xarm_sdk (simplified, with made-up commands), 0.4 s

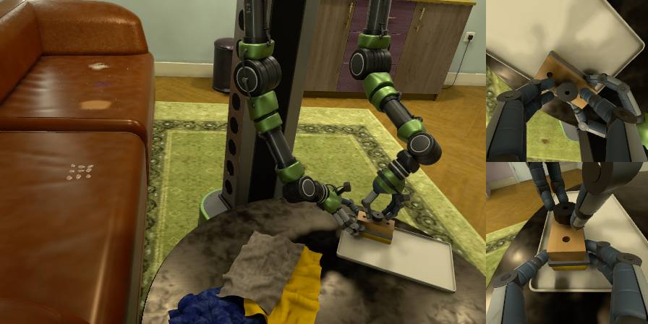R 384 61 513, 62 60 -50, 70 -72 0, 50, tips 0 -33 145, 12 32 146, -12 36 147. L 419 90 563, 0 1 -100, -31 -95 -1, 38, tips 0 28 146, 12 -27 146, -12 -27 147. Base. Camera 1006 -758 1284, -72 44 -53, 47 88 9
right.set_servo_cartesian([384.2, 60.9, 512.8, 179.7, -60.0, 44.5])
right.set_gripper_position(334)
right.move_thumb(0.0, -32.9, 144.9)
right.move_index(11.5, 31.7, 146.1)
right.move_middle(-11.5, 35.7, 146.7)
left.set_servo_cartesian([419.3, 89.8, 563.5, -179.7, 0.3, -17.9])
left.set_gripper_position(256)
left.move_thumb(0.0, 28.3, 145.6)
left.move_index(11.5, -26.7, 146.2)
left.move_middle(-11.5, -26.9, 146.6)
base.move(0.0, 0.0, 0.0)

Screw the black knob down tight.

right.set_servo_cartesian([384.2, 60.9, 512.5, 180.1, -60.0, 44.2])
right.set_gripper_position(234)
right.move_thumb(0.0, -21.1, 142.7)
right.move_index(11.5, 23.5, 144.4)
right.move_middle(-11.5, 22.8, 144.7)
left.set_servo_cartesian([417.7, 90.1, 564.6, -179.6, 0.1, 35.4])
left.set_gripper_position(188)
left.move_thumb(0.0, 23.3, 145.5)
left.move_index(11.5, -22.7, 146.2)
left.move_middle(-11.5, -21.9, 146.6)
base.move(0.1, -0.1, 0.0)
